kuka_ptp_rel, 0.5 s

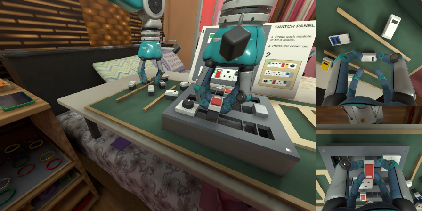R joints 97 35 -86 106 95 -77 62, 391 -44 92, 1 1 -100, 88 47 1, 30, tips 0 -22 122, 22 0 123, 0 22 123, -22 0 122. L joints 98 35 -99 67 -71 73 -72, 569 150 72, 0 2 -100, -48 -88 -1, 44, tips 0 29 123, 29 0 123, 0 -29 123, -29 0 123. Torso joints 385. Camera 165 22 201, 84 21 -50, 24 -97 0

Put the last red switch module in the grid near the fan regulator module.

R: PTP_REL {A1 -1.00, A2 -0.40, A3 -0.74, A4 -0.06, A5 -1.58, A6 0.87, A7 0.31}
R: GRIP(34.0)
R: SET_thumb({thumb_x 0.0, thumb_y -8.5, thumb_z 2.1})
R: SET_index({index_x 11.7, index_y 0.0, index_z 3.4})
R: SET_middle({middle_x 0.0, middle_y 11.4, middle_z 3.3})
R: SET_ring({ring_x -12.2, ring_y 0.0, ring_z 3.9})
L: PTP_REL {A1 -1.53, A2 -0.75, A3 -0.35, A4 -1.12, A5 -0.72, A6 -1.16, A7 -0.56}
L: GRIP(44.4)
